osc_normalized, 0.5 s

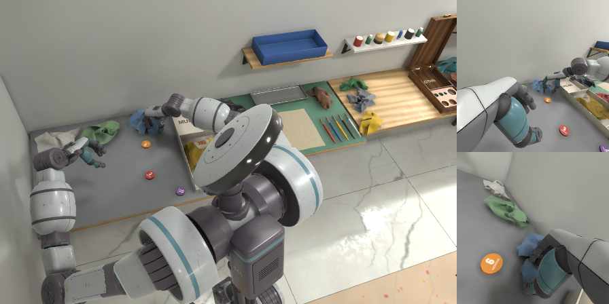R 854 -218 26, 1 1 -100, 95 31 1, 42, tips 21 27 153, 30 89 155, 6 89 155. L 695 119 201, -27 -55 -79, -90 43 1, 45, tips 21 -26 153, 30 -91 154, 6 -91 154. Base. Camera -303 412 1531, 43 -44 -78, -61 -79 10

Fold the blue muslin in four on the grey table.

[-0.003, -0.003, -0.029, 0.000, 0.000, 0.000, 0.32, 0.002, 0.015, -0.001, 0.000, -0.013, 0.000, 0.000, -0.002, -0.007, 0.000, 0.000, 0.000, 0.000, 0.000, 0.000, 0.24, 0.000, 0.000, 0.000, 0.000, 0.000, 0.000, 0.000, 0.000, 0.000, 0.000, 0.000, 0.000]
